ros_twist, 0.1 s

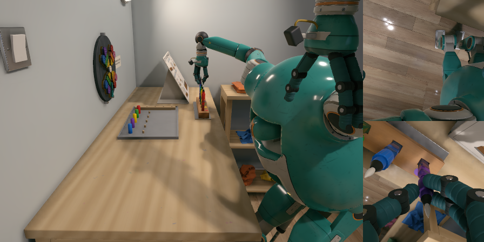R 112 -731 138, -2 -4 -100, 37 -93 3, 6, tips 0 -13 145, 12 8 146, -12 13 147. L 242 285 310, 0 0 -100, 0 -100 0, 126, tips 0 75 145, 12 -74 147, -12 -74 147. Base. Camera 580 645 441, -23 -91 -35, -97 25 0

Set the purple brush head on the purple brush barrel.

right_twist: {linear: {x: 0.006, y: 0.002, z: -0.006}, angular: {x: -0.01, y: -0.05, z: -1.64}}
right_gripper: {position: 0.000}
right_thumb: {thumb_x: 0.000, thumb_y: 0.000, thumb_z: 0.000}
right_index: {index_x: 0.000, index_y: 0.000, index_z: 0.000}
right_middle: {middle_x: 0.000, middle_y: 0.000, middle_z: 0.000}
left_twist: {linear: {x: 0.000, y: 0.000, z: 0.000}, angular: {x: 0.00, y: 0.00, z: 0.00}}
left_gripper: {position: 0.126}
left_thumb: {thumb_x: 0.000, thumb_y: 0.000, thumb_z: 0.000}
left_index: {index_x: 0.000, index_y: 0.000, index_z: 0.000}
left_middle: {middle_x: 0.000, middle_y: 0.000, middle_z: 0.000}
cmd_vel: {linear: {x: 0.000, y: 0.000}, angular: {z: 0.00}}
